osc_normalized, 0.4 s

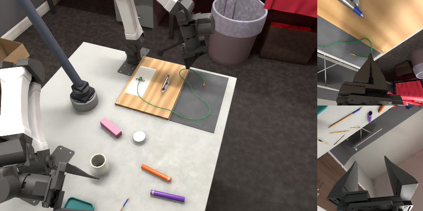R 275 -332 929, 94 32 -15, -25 90 35, 75. L 311 302 851, 31 5 -95, -43 90 -9, 0. Camera 528 -485 1573, -26 58 -77, 92 40 0

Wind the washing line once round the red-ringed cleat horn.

[0.000, 0.000, 0.000, 0.000, 0.000, 0.000, -1.00, -0.447, -0.054, -0.031, -0.030, -0.020, 0.273, 1.00]
